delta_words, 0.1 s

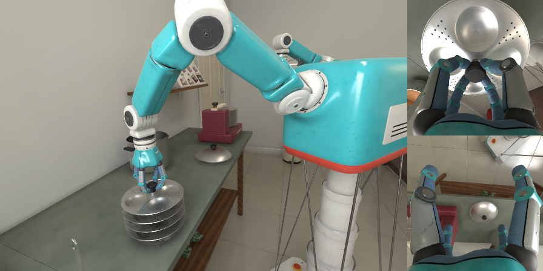R 385 84 1064, 0 100 0, -89 0 -46, 126, tips 0 -73 123, 72 0 123, 0 72 123, -72 0 123. L -171 313 535, 0 100 1, 25 -2 97, 24, tips 0 19 122, 19 0 122, 0 -18 122, -19 0 122. Base. Camera 467, -1 29 96, 100 5 0

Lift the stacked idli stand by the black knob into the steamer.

R left 1 tipaway 0 L near 2 ccw 11 close 15t500470480i463500472m498538470r540500468 B500500500
